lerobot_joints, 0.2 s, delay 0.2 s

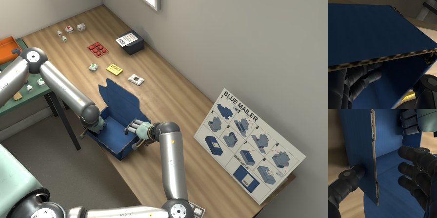R joints 84 50 -86 99 -57 26 52, 542 -96 144, -5 70 -71, -4 71 70, 44, tips 0 -33 146, 23 28 146, 0 29 146, -23 29 146. L joints 102 9 -124 106 -80 -12 98, 514 148 30, 29 38 -88, -9 92 37, 4, tips 0 15 145, 23 -7 143, 0 -7 143, -23 -6 144. Torso joints 689. Base. Camera 113 -603 1200, 47 37 -80, 63 -78 0
{"right_j1.pos": 83.5, "right_j2.pos": 50.1, "right_j3.pos": -85.6, "right_j4.pos": 98.7, "right_j5.pos": -56.5, "right_j6.pos": 26.4, "right_j7.pos": 52.0, "right_grip.pos": 35, "right_thumb_x.pos": 0.0, "right_thumb_y.pos": -33.4, "right_thumb_z.pos": 145.8, "right_index_x.pos": 23.0, "right_index_y.pos": 28.4, "right_index_z.pos": 146.4, "right_middle_x.pos": 0.0, "right_middle_y.pos": 28.6, "right_middle_z.pos": 146.1, "right_ring_x.pos": -23.0, "right_ring_y.pos": 28.5, "right_ring_z.pos": 146.3, "left_j1.pos": 102.5, "left_j2.pos": 8.8, "left_j3.pos": -124.2, "left_j4.pos": 106.1, "left_j5.pos": -80.1, "left_j6.pos": -12.3, "left_j7.pos": 98.0, "left_grip.pos": 3, "left_thumb_x.pos": 0.0, "left_thumb_y.pos": 15.3, "left_thumb_z.pos": 145.5, "left_index_x.pos": 23.0, "left_index_y.pos": -7.2, "left_index_z.pos": 143.1, "left_middle_x.pos": 0.0, "left_middle_y.pos": -6.7, "left_middle_z.pos": 143.1, "left_ring_x.pos": -23.0, "left_ring_y.pos": -6.5, "left_ring_z.pos": 144.3, "t1.pos": 688.7, "forward.pos": 0.0, "left.pos": 0.0, "turn_left.pos": 0.0}

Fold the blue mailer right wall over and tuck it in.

{"right_j1.pos": 81.0, "right_j2.pos": 42.4, "right_j3.pos": -84.7, "right_j4.pos": 99.3, "right_j5.pos": -53.5, "right_j6.pos": 19.8, "right_j7.pos": 57.8, "right_grip.pos": 27, "right_thumb_x.pos": 0.0, "right_thumb_y.pos": -24.8, "right_thumb_z.pos": 143.8, "right_index_x.pos": 23.0, "right_index_y.pos": 25.3, "right_index_z.pos": 146.4, "right_middle_x.pos": 0.0, "right_middle_y.pos": 26.6, "right_middle_z.pos": 146.1, "right_ring_x.pos": -23.0, "right_ring_y.pos": 26.4, "right_ring_z.pos": 146.2, "left_j1.pos": 102.1, "left_j2.pos": 7.9, "left_j3.pos": -124.6, "left_j4.pos": 105.2, "left_j5.pos": -80.6, "left_j6.pos": -11.9, "left_j7.pos": 98.2, "left_grip.pos": 0, "left_thumb_x.pos": 0.0, "left_thumb_y.pos": -17.4, "left_thumb_z.pos": 125.9, "left_index_x.pos": 23.0, "left_index_y.pos": 1.8, "left_index_z.pos": 140.1, "left_middle_x.pos": 0.0, "left_middle_y.pos": 9.0, "left_middle_z.pos": 135.5, "left_ring_x.pos": -23.0, "left_ring_y.pos": 1.5, "left_ring_z.pos": 142.1, "t1.pos": 688.5, "forward.pos": 0.0, "left.pos": -0.1, "turn_left.pos": 0.0}
